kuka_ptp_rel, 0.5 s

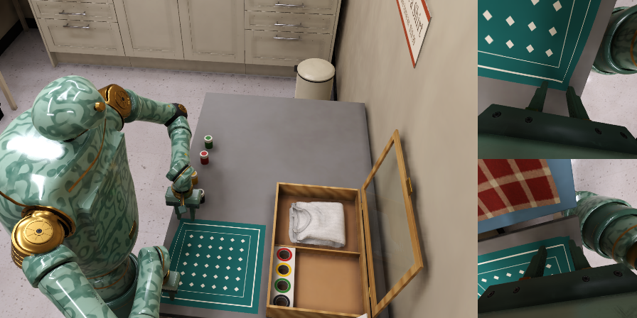R joints 74 40 -112 132 78 -87 36, 263 -136 29, -2 5 -100, -100 2 2, 43. L joints 36 45 -70 133 81 -114 24, 269 157 29, 0 -5 -100, -100 1 0, 36. Torso joints 351. Base. Camera 579 -725 1261, -10 69 -72, 99 13 -1

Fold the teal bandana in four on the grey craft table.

R: PTP_REL {A1 -0.98, A2 -0.43, A3 -0.15, A4 -1.25, A5 -1.09, A6 0.68, A7 -0.58}
L: PTP_REL {A1 -0.83, A2 -0.24, A3 -0.07, A4 -1.27, A5 -1.67, A6 1.40, A7 -1.52}
